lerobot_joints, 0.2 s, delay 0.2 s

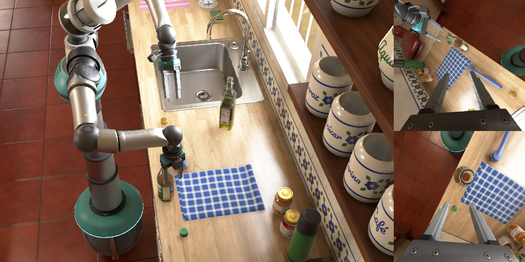R joints 58 94 -66 101 -89 82 -106, 296 -463 212, -1 1 -100, 92 39 -1, 50. L joints 122 11 -113 104 -53 35 -63, 338 -169 348, 1 -57 -82, -65 62 -43, 50. Torso joints 440. Camera 174 -1537 1599, 13 68 -72, 99 -17 2
{"right_j1.pos": 57.8, "right_j2.pos": 94.0, "right_j3.pos": -65.9, "right_j4.pos": 101.2, "right_j5.pos": -89.1, "right_j6.pos": 82.2, "right_j7.pos": -105.5, "right_grip.pos": 63, "left_j1.pos": 122.0, "left_j2.pos": 11.4, "left_j3.pos": -112.5, "left_j4.pos": 104.1, "left_j5.pos": -53.3, "left_j6.pos": 35.4, "left_j7.pos": -63.1, "left_grip.pos": 63, "t1.pos": 439.9}

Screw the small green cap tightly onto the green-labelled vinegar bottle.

{"right_j1.pos": 51.9, "right_j2.pos": 84.6, "right_j3.pos": -70.2, "right_j4.pos": 75.6, "right_j5.pos": -88.6, "right_j6.pos": 72.1, "right_j7.pos": -133.9, "right_grip.pos": 63, "left_j1.pos": 117.8, "left_j2.pos": -4.6, "left_j3.pos": -130.0, "left_j4.pos": 107.8, "left_j5.pos": -52.5, "left_j6.pos": -10.5, "left_j7.pos": -39.8, "left_grip.pos": 63, "t1.pos": 440.3}
